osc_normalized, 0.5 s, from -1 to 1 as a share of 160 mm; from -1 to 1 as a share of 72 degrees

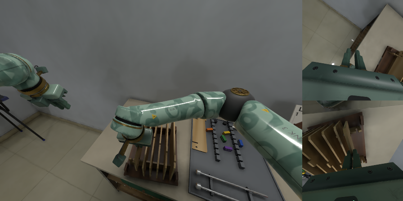R 392 50 928, 21 -4 -98, 16 99 0, 5. L 507 378 1034, 34 0 -94, 5 -100 2, 14. Base. Head 0 39. Camera 170 0 1341, 78 0 -63, 0 -100 0

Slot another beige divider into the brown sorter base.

[0.002, 0.002, -0.075, 0.000, 0.000, 0.000, 1.00, 0.000, 0.000, 0.000, 0.000, 0.000, 0.000, 0.74, 0.000, 0.000, 0.000, 0.000, 0.000]
